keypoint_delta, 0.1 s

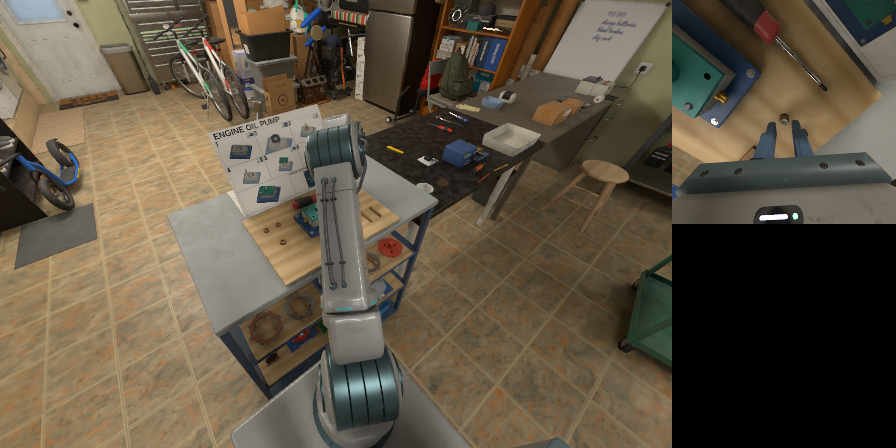R 42 587 761, 0 100 0, 12 0 99, 22. Base. Camera 643, 0 70 71, 100 0 0

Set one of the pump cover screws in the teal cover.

R501507500 B500500500
